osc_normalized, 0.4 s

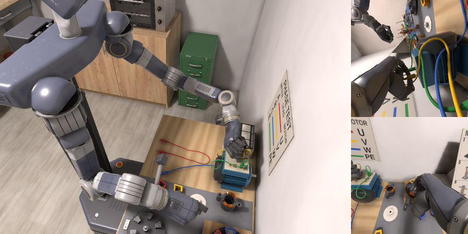R 497 -281 1009, 28 47 -84, 93 -34 12, 9, tips 17 30 106, 18 64 108, 6 44 74, -10 41 66, -21 39 60. L 656 -46 977, 78 -46 -42, 49 87 -6, 0, tips 18 -36 106, 19 -56 108, 6 -45 63, -10 -43 56, -22 -42 51. Base. Camera 498 -592 1743, -14 66 -74, 97 23 1

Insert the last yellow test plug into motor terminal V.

[0.000, 0.000, 0.000, 0.000, 0.000, 0.000, 0.81, 0.000, 0.000, 0.000, 0.000, 0.000, 0.000, 0.000, 0.000, 0.000, 0.000, 0.000, 0.000, 0.000, 0.000, 0.000, 0.005, 0.007, -0.054, 0.000, 0.000, 0.000, 1.00, 0.000, 0.000, 0.000, 0.000, 0.000, 0.000, 0.000, 0.000, 0.000, 0.000, 0.000, 0.000, 0.000, 0.000, 0.000, 0.000, 0.000, 0.000]
